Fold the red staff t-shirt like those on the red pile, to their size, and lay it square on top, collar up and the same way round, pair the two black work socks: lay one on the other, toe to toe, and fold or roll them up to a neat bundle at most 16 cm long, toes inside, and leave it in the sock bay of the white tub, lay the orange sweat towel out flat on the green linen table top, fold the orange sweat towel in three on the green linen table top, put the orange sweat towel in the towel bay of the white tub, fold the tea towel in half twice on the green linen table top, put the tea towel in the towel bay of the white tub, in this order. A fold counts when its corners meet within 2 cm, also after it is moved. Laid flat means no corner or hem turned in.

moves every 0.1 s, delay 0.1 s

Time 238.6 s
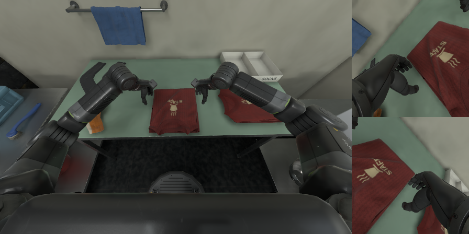C557 R529620364500600493476506597056t515511625i521582625m504582625r487583622l472585610e601582296 L460620362500600493479493402056t515489625i521418625m504418626r487417622l473415609e396595291 E500554

R489505549497500499500 L512505549497499500500
R489506547497500500500r500499500 L512506546497499500500t500499500
R489508543497500500500m500499500 L511508543497498500500
R489511540497500500500 L510511540498498500500
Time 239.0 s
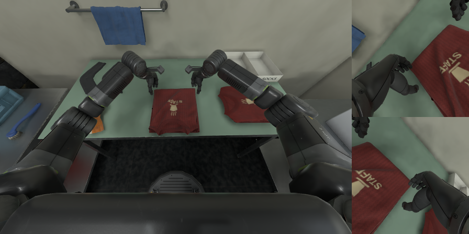C557 R525622381500599489476511596055t515512625i521582625m504582625r487583622l472584610e586580306 L464622379500599488480488403055t515488625i521418626m504418626r487418622l473416609e410592302 E500554

R489521534 L509521535
R491529527 L507529528
R493528519 L505529519
R496521511 L503521511
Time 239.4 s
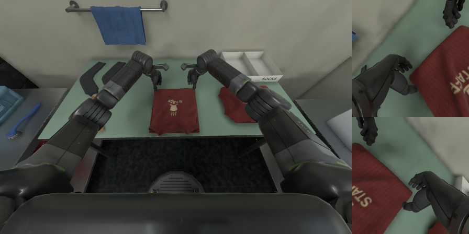C557 R521631395500599485476515596055t515512625i521582625m504581625r487582622l472584610e570579312 L468631394501599485482486403054t515487625i521418626m504418626r487418622l473416609e423588308 E500554

R498517504 L502517505
R499517500 L501517500
R500517498 L500517498
R500516498 L499516498
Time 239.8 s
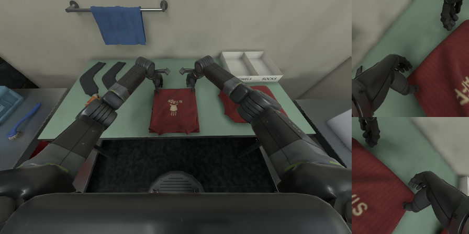C557 R520639397500599486476514596055t515512625i521582625m504581625r487582622l472584610e565582312 L469639396500599486482486403054t515487625i521418626m504418626r487418622l473416609e428589309 E500554

R501513498 L500513498
R500509498 L500509498
R500505498 L500505498
hold
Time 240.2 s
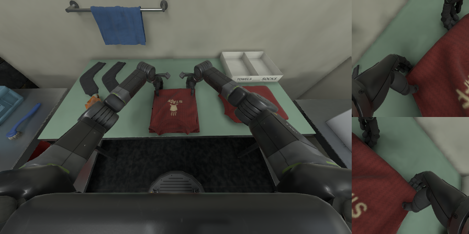C557 R520644397500599486476514596055t515512625i521582625m504581625r487582622l472584610e563584312 L469643396501599487482487403054t515487625i521418626m504419625r487418622l473416609e429591308 E500554

R500501498
Lt500501500
Rm500501500 L500501498
Le499497502
hold
Rt500502500i500499500m500500501r500496500l500496500 Lt500498500i500501500m500501500r500505500l500505500
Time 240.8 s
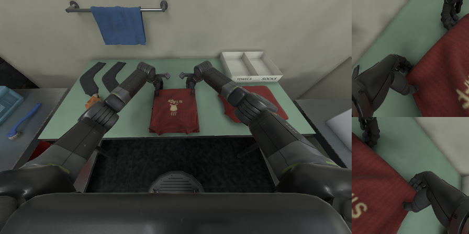C557 R520644398500599486476513596055t515512625i521582625m504581625r487582622l472584610e563584312 L469644396500599487482487403054t515488625i521418625m504419625r487418622l473416609e428591308 E500554

R500501497t501509499i500495500m500498500r500494500l500494500 L499501497t501491500i500505500m500503500r500506500l500506500
R501501496t501517498i500491500m500496500 L499501496t501483498i500509499m500505499
R501501495t502527494i499486498m500492498r500496500l500496499 L499501495t502474495i499514498m501508499r500504500l500503500
R501500495t502528492i499484497m500489498r500495500l500495500e505499500 L499500496t502475494i499514498m501509499r500505500l500505500
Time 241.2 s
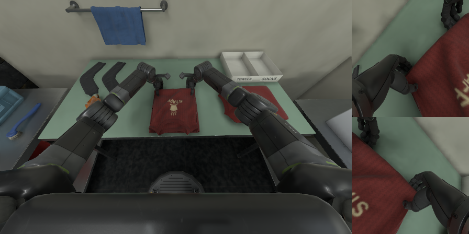C557 R520644397500599486476513596044t515519624i521577625m504580625r487577622l472579610e564584312 L469644396500599487482487403044t515481624i521423625m504421625r487423622l473421609e428591308 E500554

R501500496t501518495m500490499r500493500l500494500 L499500496t502480494i500512498m500509499r500507500l500507500
R502499497t500508499i500493499m500493500r500493500l500493500 Lt500491498m500508500r500508500l500508500
R501500496t499498502i500497500r500493500l501493500 L499500496t499500501i500503500r500507500l500507500
R501500496t499496502i500498500r500496500 L499500496t499503501i500501500m500502500l500504500
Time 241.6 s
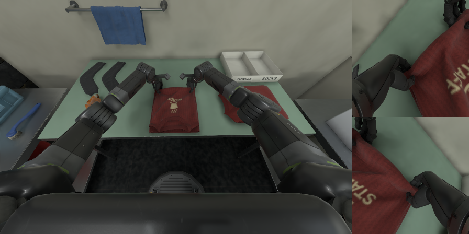C557 R520644396500599486476514596010t517541619i520564623m504568624r487569622l472572609e566584311 L469644394501599487482487403011t517460620i521436623m504432624r487430622l473429609e426592308 E500554

R501500496t499491503i500501501m500501501r500500499l501500500 L498500495t499508502i500498501m500499500r500500499l500499500
R501500496t499488504i501503502r500502500l500502500 L498501495t498511503i500497501m500498501
R502500496t499488503i501504501m500501501l500503500 Lt499511503i500497501r500498500
R501500496t499494502m500501501r500498500l500498500 L499500496t499507503m500499501r500503500l500503500
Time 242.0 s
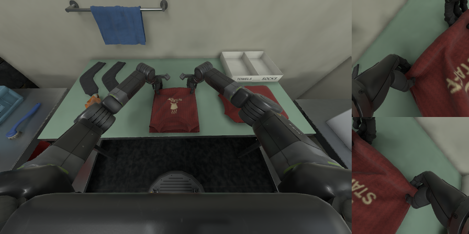C557 R520644395500599486476514596018t516534622i521566625m504568624r487567621l473569609e567584311 L468644393501599487482487403017t516466622i521434625m504433624r487433621l473431609e425592307 E500554

R501500495t500504499i500497499m500499500r500495500l500495500 L499500496t500496500i500503500m500501500r500504500l500504500
R501500495t501514496i499492498m500496499 L499500495t501485496i500509498m500505499r500504500l500504500
R501500496t502522492i499487497m501494498 L498500495t502476491i500515496m500508498r500503500l500503500
R501500497t502522491i499487496m501494498 L499500496t502477491i499514496m500508498r500503500l500503500
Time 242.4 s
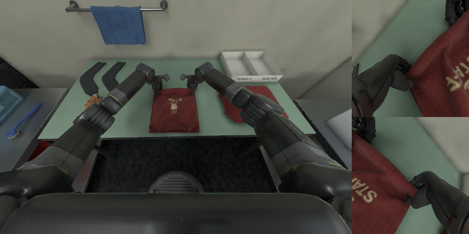C557 R521644394500599486476514596016t516535622i521565624m504567625r487564622l473565609e568585311 L468643392501599486482487403015t516465623i521435625m504434625r487436621l472434609e424593307 E500554

R501500497m500495498r500499500l500499500 L499500497i499512496m500506498r500503500l500503500
R501500496t501515494i500488497 L499500496t502483492i499513496m500506498r500503500
R501500496m500495499r500498500l500498500 Lm500506498r500503500l500502500
R502500495t502516493i500486496 L499500495t502482492i500514496l500502500
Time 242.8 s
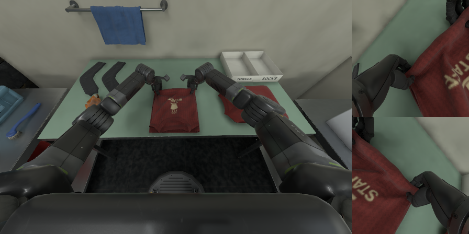C557 R521644393500599486476514596005t516543620i520563624m504563623r487562622l473564609e569585310 L468643391501599487482487403005t516458621i520438624m504438624r487439622l472438609e423593306 E500554

Rt502516493m500494499r500497500l500498500 Lm500506498r500503500
R501500496t501517492i499485495m500494498l500498500 L499501496i500515495m500507498l500502500
Rm500494498 Lt502481492
Ri499484495m501494498 Lr500502499
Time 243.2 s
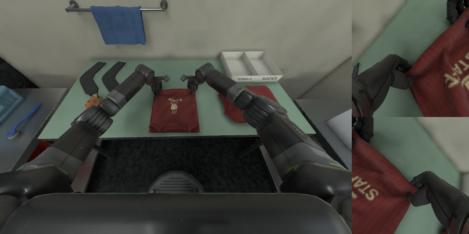C557 R521643392500599486476513596005t517543621i521563625m504563624r487560622l473562609e571586310 L468643391501599487482487403005t516458621i521438625m504439624r487441622l472440609e423594305 E500554

Rl500499500 L499500498t502480491i498516495m501507497r500503499l500501500
Rr500499500 Lm501508497
Rt501518492m500494498r500498500 Ll500501500
Li500517494
Rm500493498 Lt502479490l500501500
Rl500499500 Lm500508497r501502500
Rt502519491i499483494 Li499517494
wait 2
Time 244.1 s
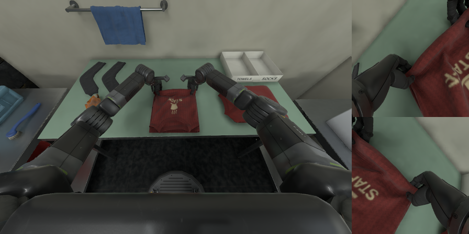C557 R521643392500599486476514596004t517543621i520563625m504562625r487558622l472559609e571586310 L468643390501599487482487403004t516458622i521438625m504439625r488442622l472442609e422594305 E500554

hold
hold
Rr500498499
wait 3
R501496497 L499497497
R501491495 L499492495
R501482491 L499483491r500502499
R501474488 L499475488i499517494m501508497
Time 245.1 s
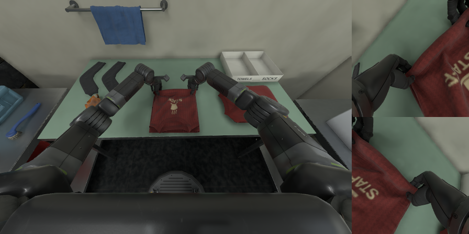C557 R521642391500599486476514596004t517543621i520563625m504561625r487557622l472559609e572585309 L468642389501599486482487403004t516458622i521438625m504440625r488443622l472442609e422594305 E500554

R500467485l500499500 L500468485
R500464483m500493498 L500465484r500502500l500501500
R500464481 L500466482i499517494
R500465480t502520491e516486499 L499466481
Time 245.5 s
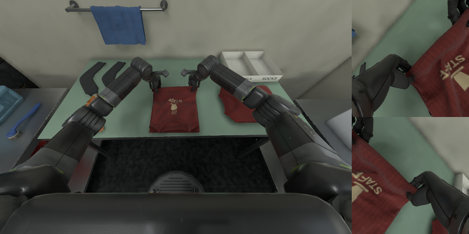C557 R521630385500599486476513596004t517543621i520563625m504561625r487557622l472558609e578583309 L468630384500599487482487403004t516458622i521439625m504440625r487443622l472443609e417593304 E500554

R500466479i500483494 L500468479t502478490
R500466478m501493497 L500468477m500508497
R500467476t502521490 L500469475r500502499
R501468476r501498500 L500469475t502477489
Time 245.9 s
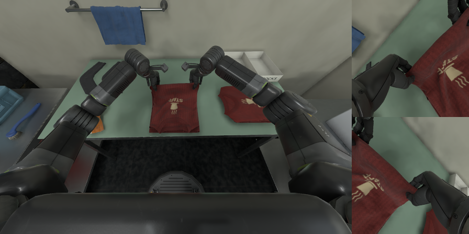C557 R521617377500599486476513596004t517543622i521562625m504561625r487557622l472558609e584578308 L468618376500599487482487403004t517458622i522439626m504440625r487443622l472443609e412591303 E500554

R500468475 L500469475i498518493m500509496e490490501
R500468475 L500469474
R500468474 L500470474r500502500
R500468474 L500470474
